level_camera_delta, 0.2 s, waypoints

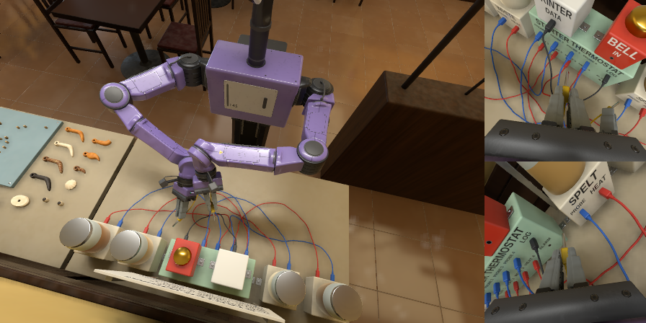R -198 888 234, -16 62 -77, -70 48 53, 12. L -68 784 240, 12 82 -56, -98 1 -20, 12. Base. Camera 993, 5 88 47, 100 -5 0

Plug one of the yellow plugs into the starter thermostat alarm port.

R519527470494477490488 L464515462490523500488 B500500500
